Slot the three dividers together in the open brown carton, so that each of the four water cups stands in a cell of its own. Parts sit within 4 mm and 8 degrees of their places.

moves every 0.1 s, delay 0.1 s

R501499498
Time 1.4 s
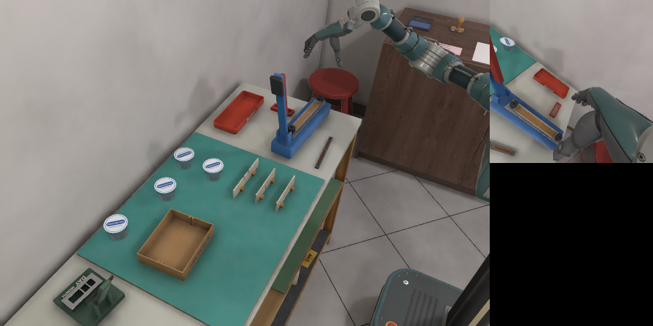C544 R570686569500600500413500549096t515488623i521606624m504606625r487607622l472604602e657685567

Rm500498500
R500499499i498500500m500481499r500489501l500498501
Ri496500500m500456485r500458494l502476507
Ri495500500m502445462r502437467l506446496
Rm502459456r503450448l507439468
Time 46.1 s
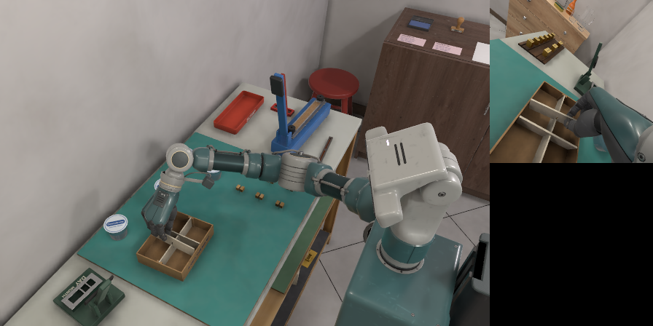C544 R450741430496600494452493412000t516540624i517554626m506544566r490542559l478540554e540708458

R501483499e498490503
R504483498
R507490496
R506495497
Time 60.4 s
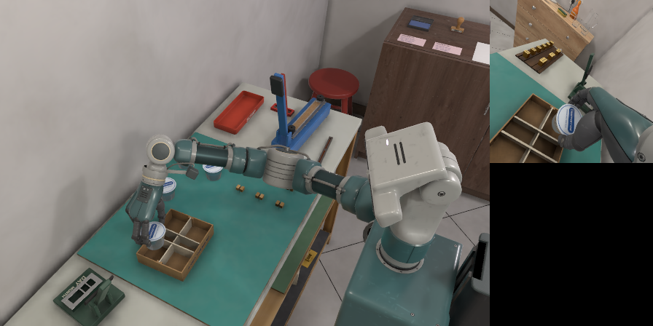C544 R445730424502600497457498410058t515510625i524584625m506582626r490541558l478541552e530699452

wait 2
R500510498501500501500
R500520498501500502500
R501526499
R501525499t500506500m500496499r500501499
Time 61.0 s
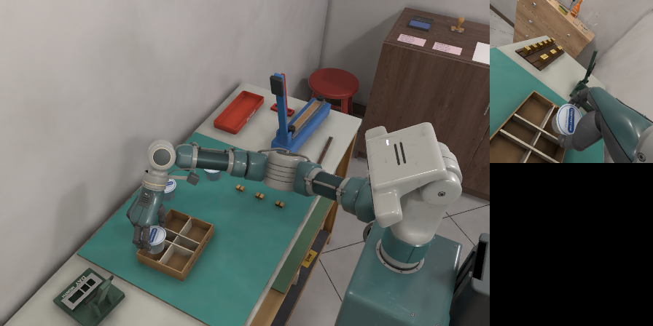C544 R444735424501600497457498410058t515510625i524584625m506582626r490541558l478541552e531702452

R500520498t500502500i500499500m500499500r500501500
R500513498t500499500i500501500m500501500r500499500
Rt500499500i500502500m500501500r500499500
R501501499t500498500i500502500m500502500
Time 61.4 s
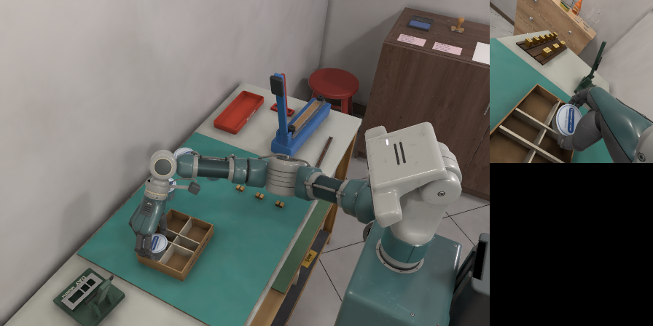C544 R444743424501600497457498410061t515508625i524585625m506583626r490541558l478541552e531706451

Rt500498500i500503500m500503500
Rt500495500i500505500m500508500r500500501l500500501
Rt500494500i500506500m500509500r500500503l500500503
Ri500504500m500508499l500500503
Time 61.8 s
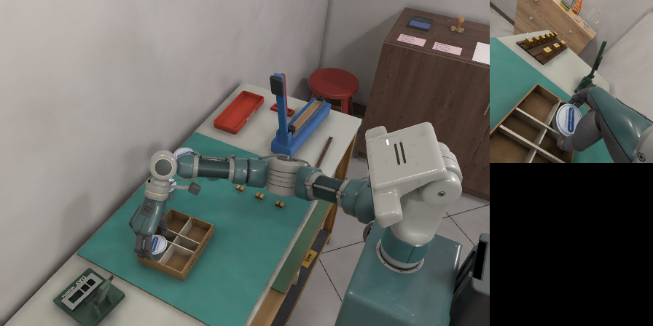C544 R444743424501600497457498410070t515505625i524590625m506590626r490541558l478541553e532706451

Rm500503500l501498505
R501491499m500499500r500500502l501498503
R501481500r500500502l501499503
R500477508500504500500r500500502l500500502
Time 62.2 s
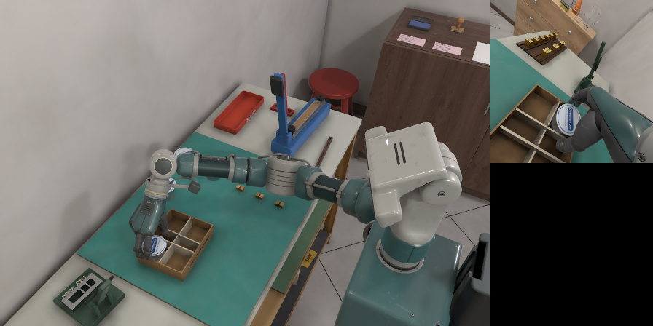C544 R444741424501600497457498410077t515501625i524592625m506594626r490541562l479539558e532706451

R500481520500508500500t500499500i500502500m500501500r500500502
R500488532501513500500r500500502e509490513
R500494539501516500500t500499500i500501500r500500502
R499498542501518500500
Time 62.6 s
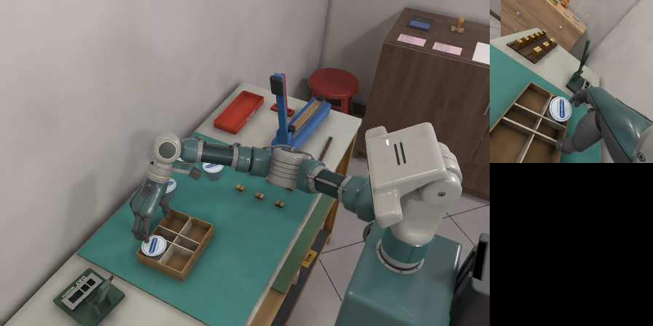C544 R444734434500600498445498416079t515500625i524594625m506594626r490541564l478539559e533702455

R499499543501518500500r500500501
R499499544501518500500
R500499544501518500500
R500499543501518500500
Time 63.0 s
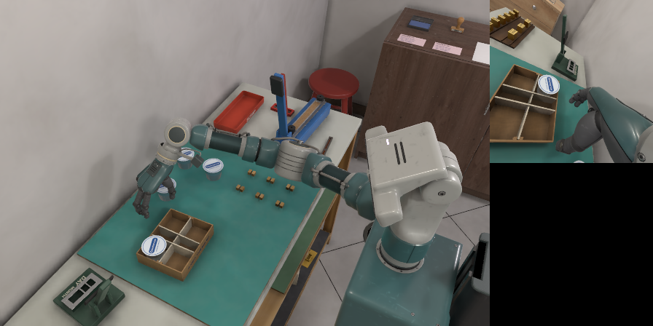C544 R444734453500600499425499434079t515500625i524594625m506594626r490541565l478540559e538700459

R500499543501518500500
R499498541501517500500
R499498538501516500500
R499499530501513500500
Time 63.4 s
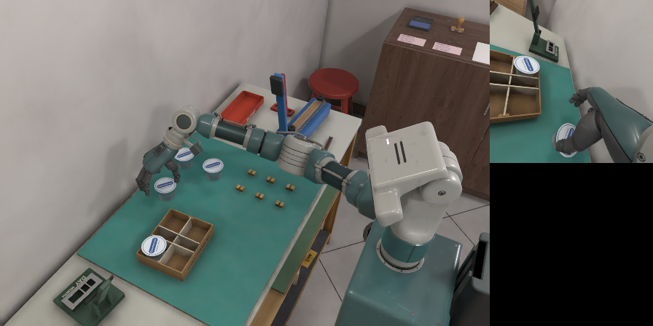C544 R443734472500600499411500455079t515500625i524594625m506594626r490541566l478540559e541698462

R501500520501509500500
R501499510
R501498503
hold
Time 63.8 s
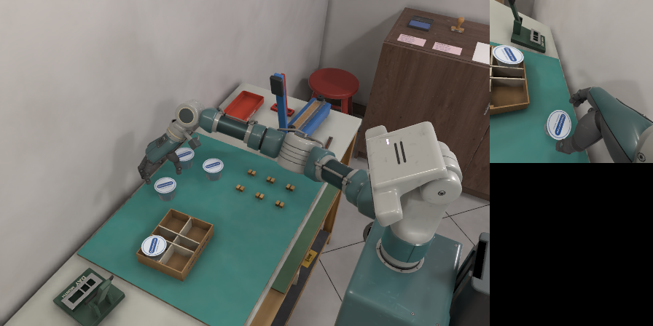C544 R443734480500600500406500465079t515500625i524594625m506594626r490541566l478540559e541696462

hold
hold
hold
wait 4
R501507498500501500500e501501500
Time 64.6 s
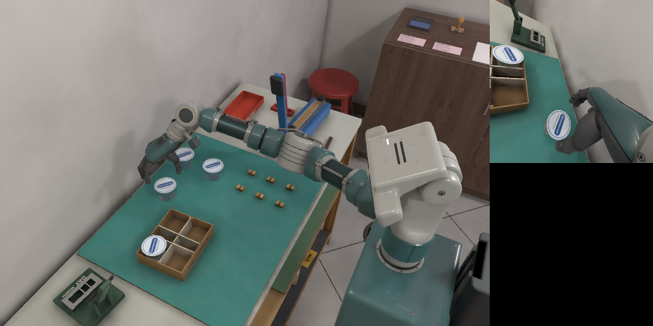C544 R443734480500600500407500464079t515500625i524594625m506594626r490541566l478540559e540696462

R502515497
R502520498
R501520498
R501518498
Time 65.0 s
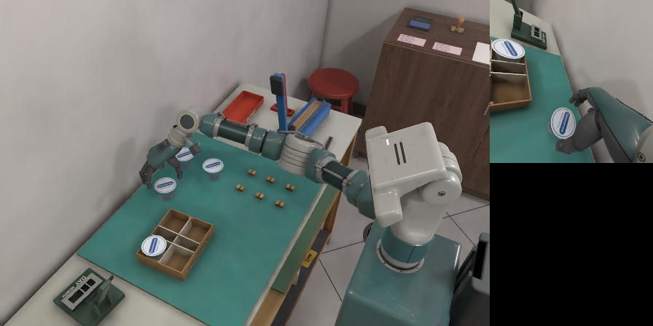C544 R444740480500600500406500465079t515500625i524594625m506594626r490541566l478540559e541698462

R501512498
R501505498
hold
hold
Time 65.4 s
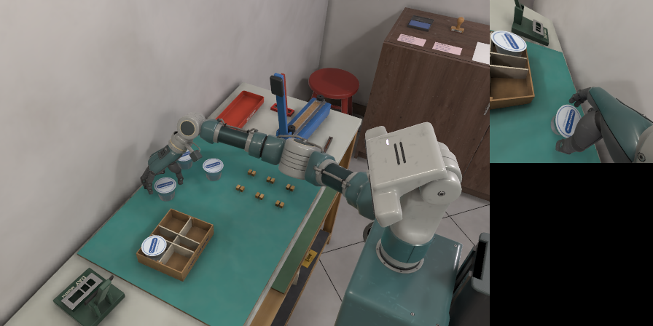C544 R444745479500600500406500465079t515500625i524594625m506594626r490541566l478540559e541700462

Rt500501500i500498500m500498500
Rt500507500i500492500m500492500
Rt500511500i500488500m500488500
Rt500510500i500489500m500488500
Rt500510500i500495500m500495500
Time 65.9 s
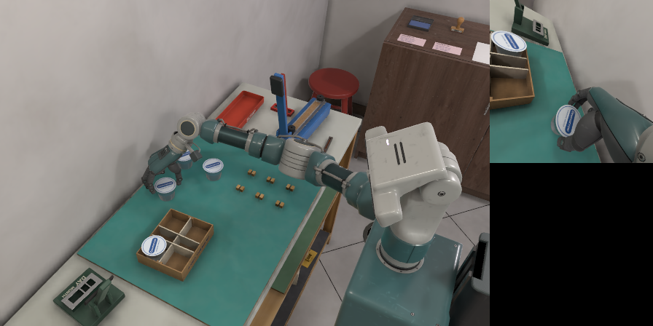C544 R444745479500600500406500465062t515507625i524584626m506585626r490541566l478540559e541700462

Rt500501500i499500500m500500499
Rt500505500i499498500m500499499r500500499l501500499
Rm500497499r500500497l501500497
Rt500506500i500496500m500496500
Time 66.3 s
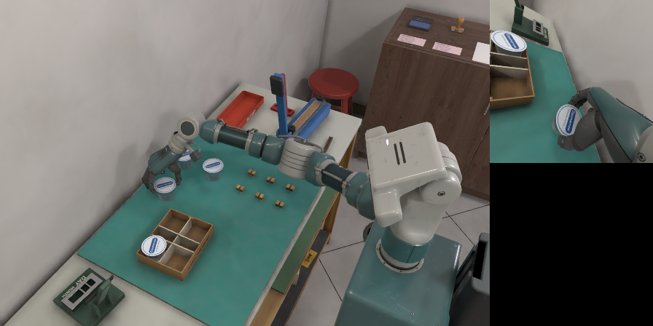C544 R444745479500600500406500465060t515508625i523583626m506584625r490541565l479540559e541700462

Ri500495500m500496500r500500497
Rt500507500r500500497l500500498
Rl500500498
Rr500500497l500500498
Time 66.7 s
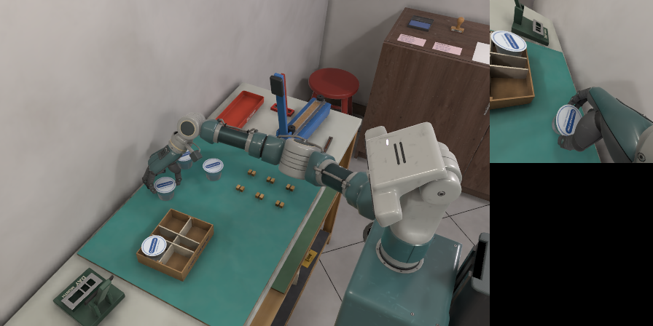C544 R444745479500600500406500465059t515508625i524582626m506582625r490540561l479540556e541700462

R501497498l500501498
R501488498
R501477498t501507500r500501499l500501498
R502464494
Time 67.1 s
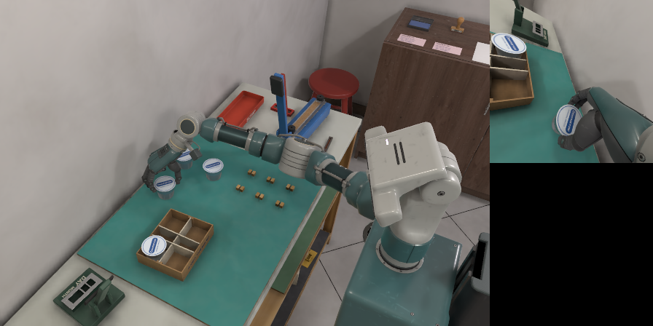C544 R444742479500600500406500465059t515509625i524582626m506582625r490540559l478541553e542700462

R504459486500498500500
R507467473500492500500r499501499
R510482463500486500500e504499503
R512493454499483500500e506505502
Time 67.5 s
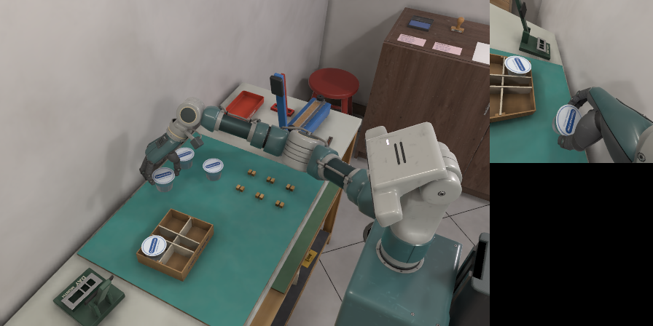C544 R445728472500600500409500458059t515509625i524582626m506582625r490542558l478541552e543696464

R514498449499482500500e505508501
R515500447499481500500e503510499
R514499448499482500500e501508498
R514499448499482500500
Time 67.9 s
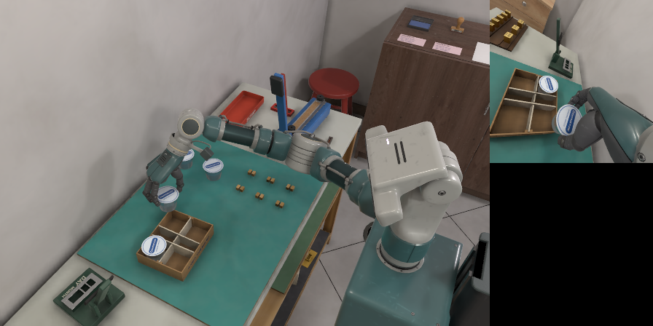C544 R451727451500600499423499436059t515509625i524582626m506582625r489542558l478541552e546699465

R514499447499482500500
R514499447499482500500
R513500449499482499500
R512500457499483499500
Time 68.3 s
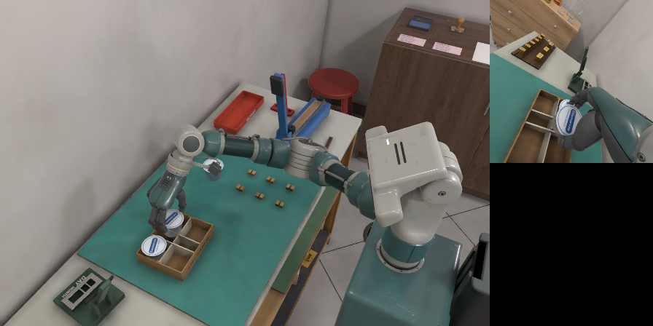C544 R456727430500600498442498418058t515509625i524582626m506582625r489542558l478541552e545702463

R509501466499486500500
R507504476499492500500
R504506485
R502504492
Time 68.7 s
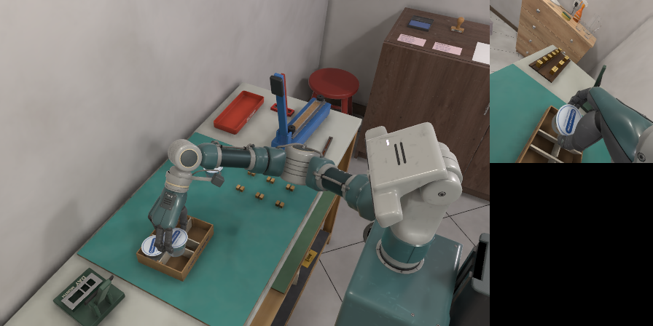C544 R460729417501600497457498410058t515509625i524582626m506582625r489542558l478541552e542704460

hold
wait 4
R500499500
hold
R500499499
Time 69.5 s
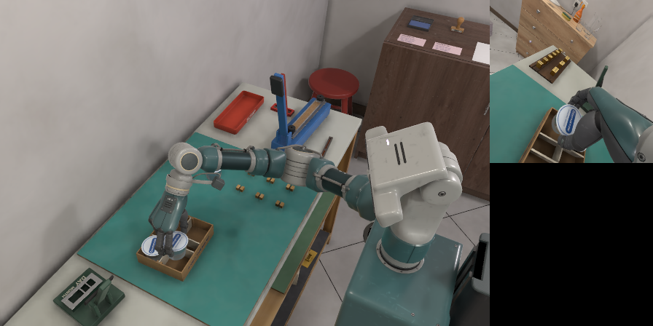C544 R460730416501600497456498410058t515509625i524582626m506582625r489542558l478541552e542705460

hold
hold
hold
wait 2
R501510499
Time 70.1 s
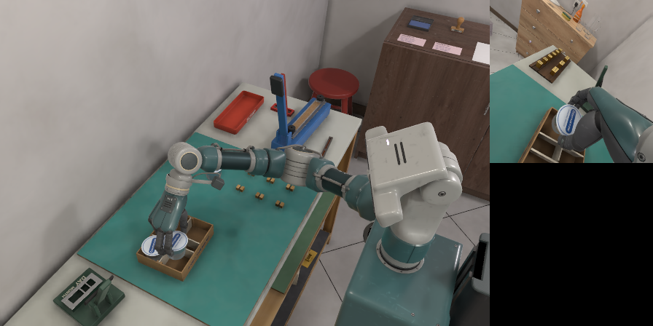C544 R460730416501600497456498410058t515509625i524582626m506582625r489542558l478541552e542705460

R502521499501500501500
R502527499
R501525499t500505500i500497500m500498500
R501520499t500502500i500499500m500499500
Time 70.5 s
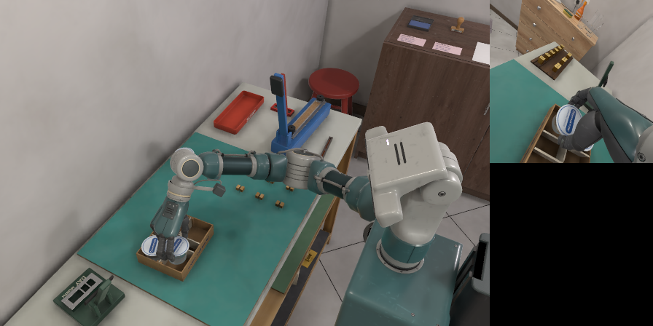C544 R460737416500600498457498410058t515509625i524582626m506582625r489542558l478541552e544709459

R501513498t500499500i500501500m500501500
R501505498t500499500i500501500m500501500
Rt500498500i500502500m500502500
R500499499t500498500i500503500m500503500
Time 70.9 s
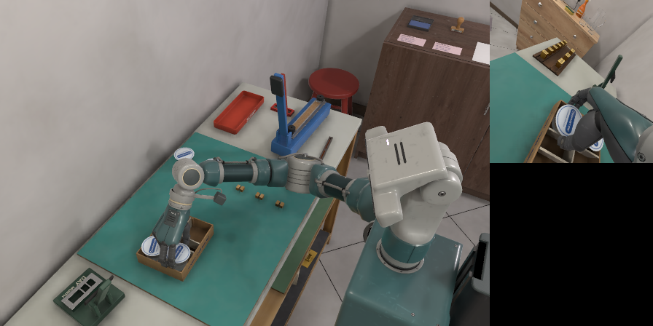C544 R460743416500600498457498410061t515507625i524583626m506583626r489542558l478541552e545712459

Rt500494500i500507500m500508500r500500501l500500501
Ri500507500m500508500r500500503
Rt500497500r500499504l501497503
Rl501498505
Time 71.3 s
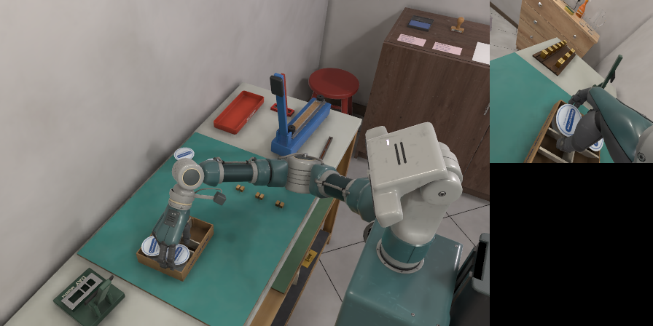C544 R460743416500600498456498410073t515502625i524590626m506591626r490542559l478541553e545712459

R501491500i500501500e499493503
R501480501r500500502
R502477507500504501500l500500502
R504483515500510500500t500498500i500502500m500502500r500500502
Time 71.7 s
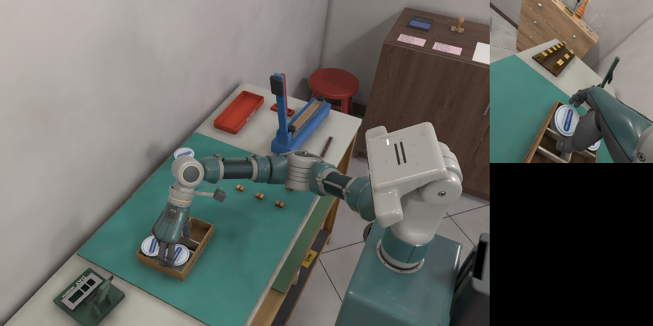C544 R460739417500600498456498410076t515501625i524592626m506592626r490541562l479539557e544709460

R506491522500515500500r500500502l500500502
R506495524500517500500
R506498525500518499500r500500502
R506499526501519499500r500499501
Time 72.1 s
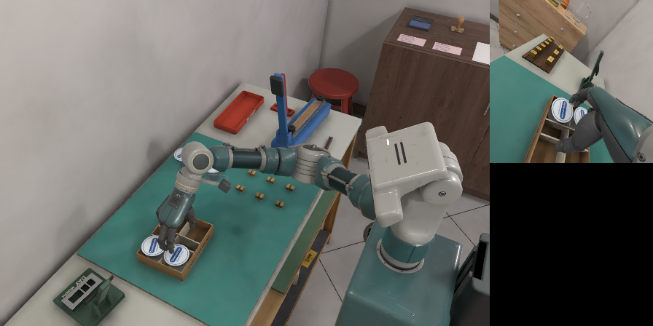C544 R462734425499600497440498420079t515500625i524594626m506594626r490541565l478539560e551708465

R507500527501519500500
R507500528500519500500
R507499528500519500500
R506499527501519500500
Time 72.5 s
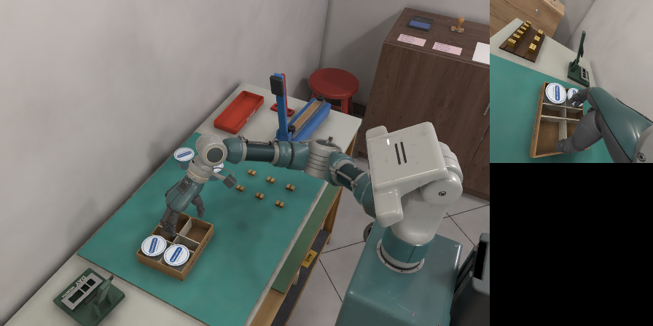C544 R465734437500600498421498439080t515499625i524594626m506594626r490540566l478539560e560707469

R507499527501519500500
R507500527500519500500
R507500528500519499500
R506499528500519499500e515493506
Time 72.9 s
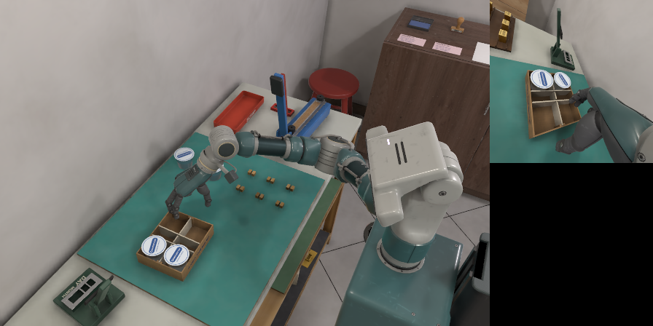C544 R468734449499600498407498464080t515499625i524594626m506594626r490540566l478539560e568706472

R506498527501518500500
R507499527501518500500
R507500527500519500500
R507499528500519500500
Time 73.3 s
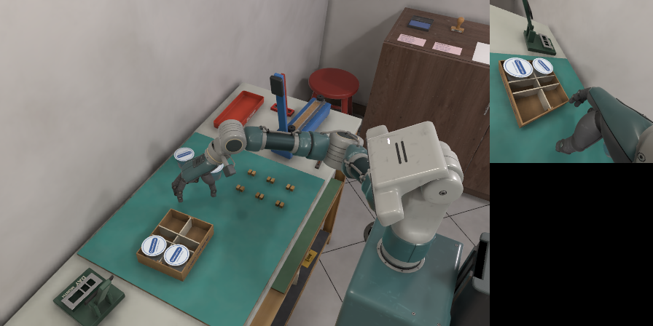C544 R470734461499600499400499490080t515499625i524594626m506594626r490540566l478539560e574704474

R506499528501519500500
R507499528501519499500
R507499527500519499500
R507499527500519500500
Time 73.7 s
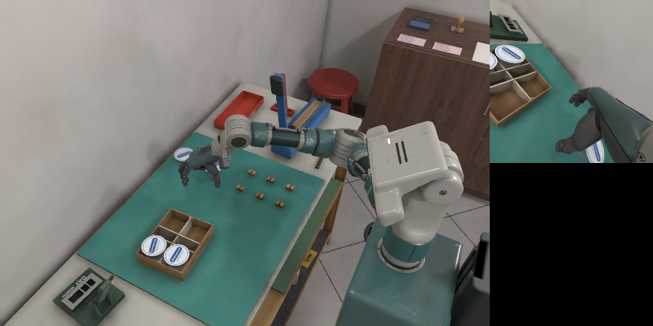C544 R473734474499600499402499518080t515499625i524594626m506594626r490540566l478539560e578703475

R507500527501519500500
R506500528501519499500
R506499528501519499500
R506498527501518500500
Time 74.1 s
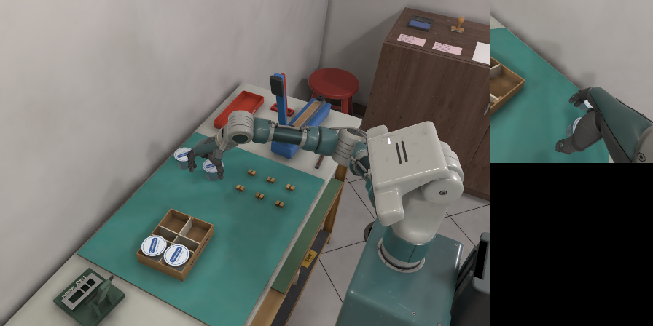C544 R476734486500600499411500545080t515499625i524594626m506594626r490540566l478539560e579702476

R507499526501518500500
R506499524500517500500
R505499519500513500500
R503499513501509500500
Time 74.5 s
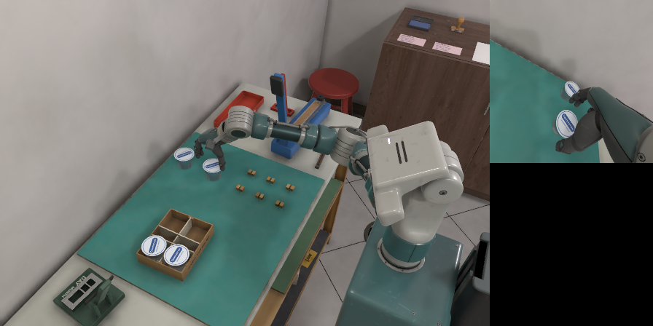C544 R479734498500600499425500567080t515499625i524594626m506594626r490540566l478539560e579702476

R502499506501505499500
hold
hold
hold
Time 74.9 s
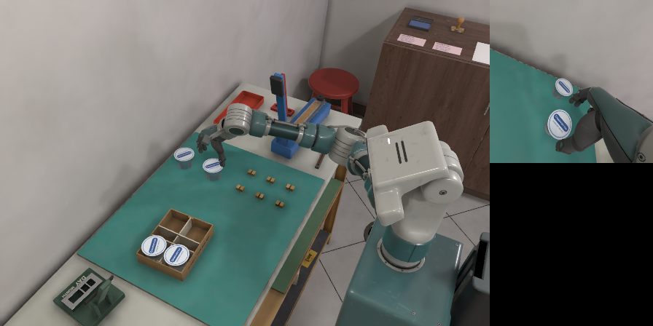C544 R479734502500600500432500573080t515499625i524594626m506594626r490540566l478539560e578702476

hold
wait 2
R501506499
R501514499
R500520499500501501500e503505499
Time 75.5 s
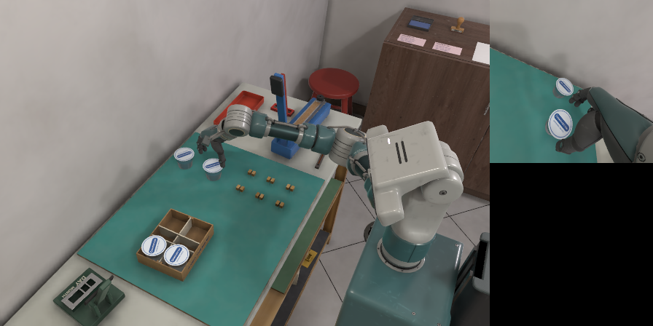C544 R479736502500600500431500573080t515499625i524594626m506594626r490540566l478539560e578702475

R500520499
R501516499
R501511499
R500506498
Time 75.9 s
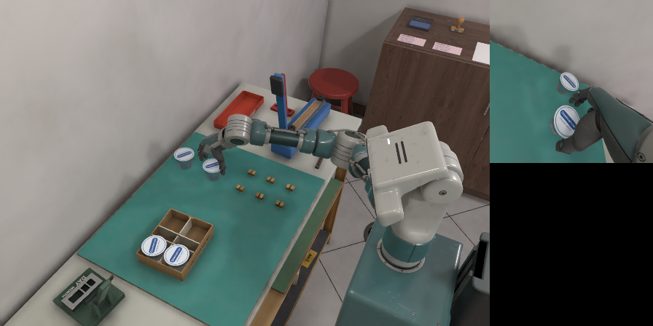C544 R479743502500600500432500573080t515499625i524594626m506594626r490540566l478539560e579704475

hold
hold
Rt500501500i500499500m500498500
Rt500507500i500493500m500492500
Rt500510500i500490500m500488500
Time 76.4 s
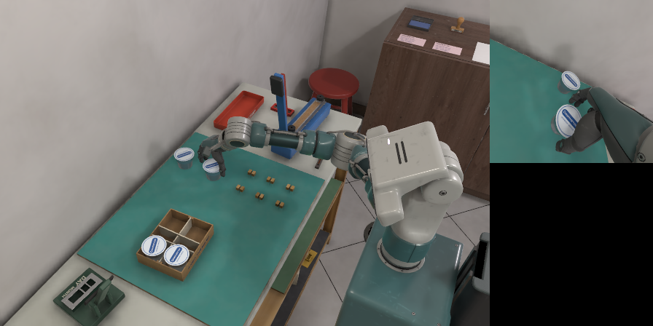C544 R479745502500600500432500573078t515500625i524593626m506593626r490540566l478539560e579705475

Rt500510500i500490500m500488500
Rt500509500i500490500m500495500
Rt500497500i500496500m500500499
Rt500501500i499501500m500498500l501500499
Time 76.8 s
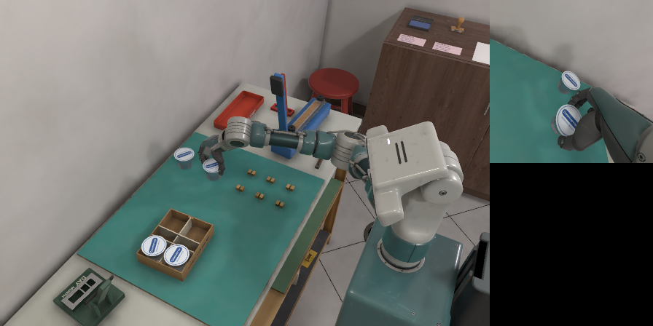C544 R479745502500600500432500573060t515508625i524582626m506583626r490540566l478539560e579705475

Rt501506499i499500499m500496499r500501498l501500497
Rt501508500r500500497
Ri500497500m500496499l501500497
Rt500507500i500495500m500495499r500500497l501501497
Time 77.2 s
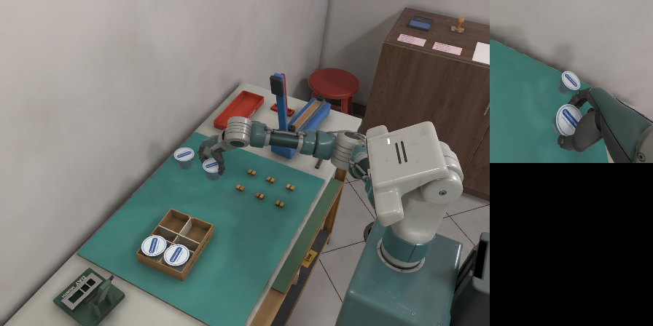C544 R479745502500600500432500573059t515509625i524583625m506582625r490540563l479539557e579705475

Rr500500497
Rl500500498
Ri500497500r500501497l500500498
hold
R501498499
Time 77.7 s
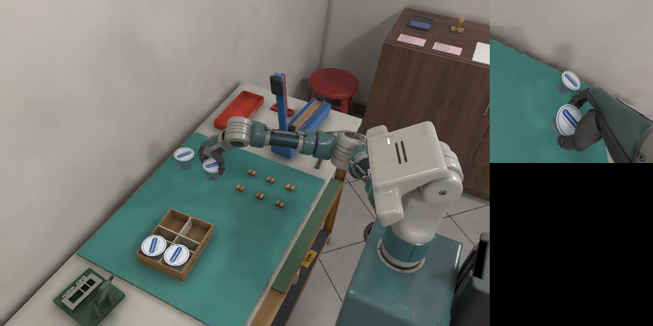C544 R479745502500600500432500573058t515509625i524582625m506581625r490540560l479539554e579705475

Rr500501499l500501499
hold
R500498498
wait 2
R501487499
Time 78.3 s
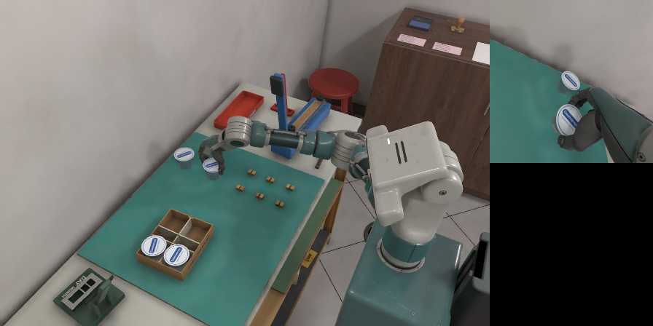C544 R479744502500600500432500573058t515509625i524582625m506581625r490542558l478541552e579705475

R501474498
R499463494500499500500
R496461489500496500500
R495471486500490500500
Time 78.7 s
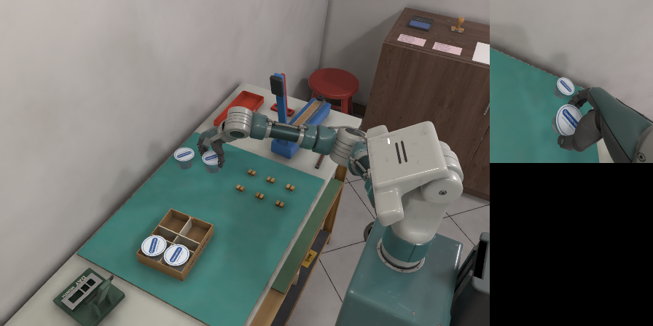C544 R479734501499600500431500573058t515509625i524582625m506581625r490542558l478541552e578702476

R495485486500485500500
R495494486500482500500
R494496484500481500500
R493497482500481501500
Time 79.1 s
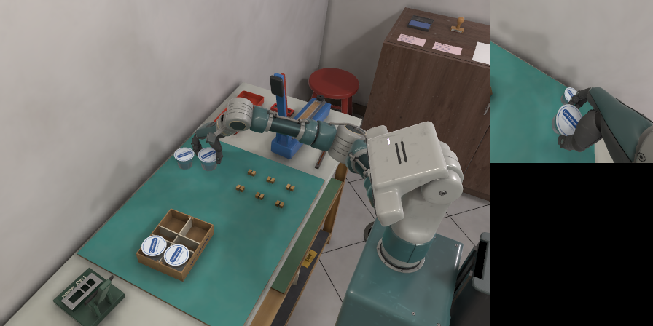C544 R476728495500600500417500556058t515509625i524582625m506581625r490542558l478541552e577700476

R492498481500481501500
R493499480500481500500e497498500
R493499480500481500500
R493499480500481500500t499507500r500501499l500501500
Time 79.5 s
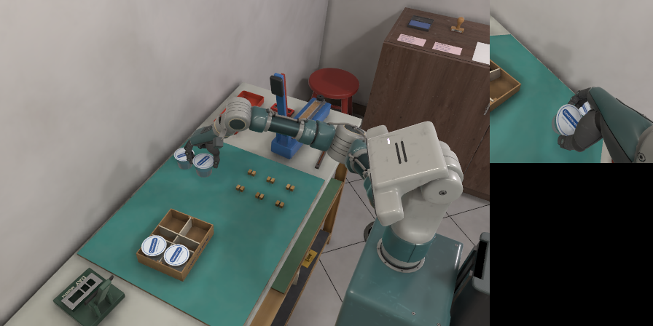C544 R473727487500600500405500530058t515509625i524582625m506581625r490542558l478541552e577700476

R492499480499481501500
R492498480499481501500
R493499480500481500500
R493499480500481500500
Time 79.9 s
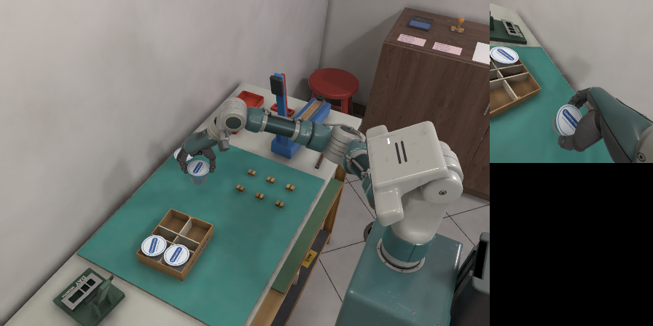C544 R470727480499600499400499503058t514508625i524582625m506581625r490543557l478541552e574700475

R492499480500481501500
R492499481500482501500
R492499480500482500500
R493498480500481500500
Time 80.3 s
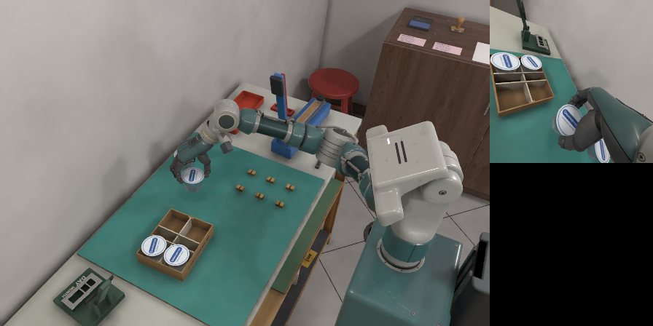C544 R466728472499600499403499476058t514508625i524582625m506581625r490543557l478541552e569701474

R493499480500481500500
R493499480500481501500
R492499480500481501500
R492498480500481500500
